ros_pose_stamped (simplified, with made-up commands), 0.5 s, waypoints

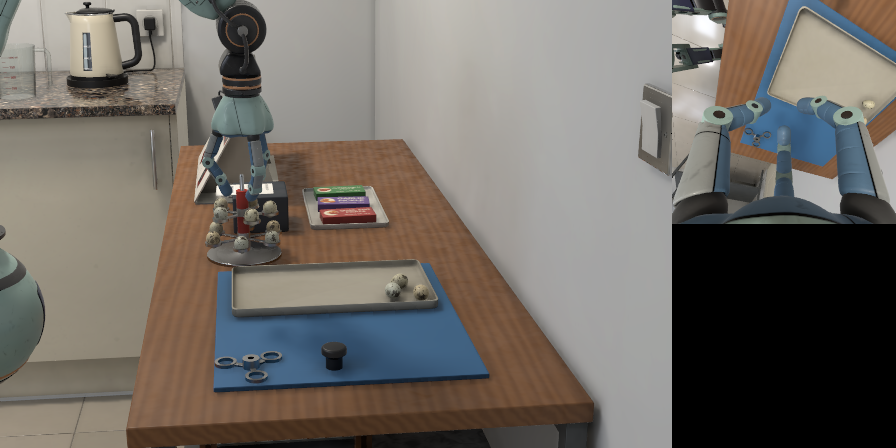R 380 -147 204, 0 3 -100, 82 -57 -2, 36, tips 0 -26 147, 22 13 146, -22 13 147. Base. Camera -391 -1524 637, 54 79 -30, 82 -57 -1
pose: {position: {x: 0.3802, y: -0.1471, z: 0.2040}, orientation: {x: -0.887, y: -0.461, z: -0.007, w: 0.015}}
gripper: {position: 0.0356}
thumb: {thumb_x: 0.0000, thumb_y: -0.0258, thumb_z: 0.1470}
index: {index_x: 0.0223, index_y: 0.0129, index_z: 0.1464}
middle: {middle_x: -0.0223, middle_y: 0.0131, middle_z: 0.1468}
base: {forward: 0.0000, left: 0.0000, turn_left: 0.000}

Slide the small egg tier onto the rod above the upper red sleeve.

pose: {position: {x: 0.2962, y: -0.3006, z: 0.1416}, orientation: {x: -0.982, y: -0.191, z: -0.001, w: 0.003}}
index: {index_x: 0.0222, index_y: 0.0128, index_z: 0.1472}
middle: {middle_x: -0.0225, middle_y: 0.0130, middle_z: 0.1468}
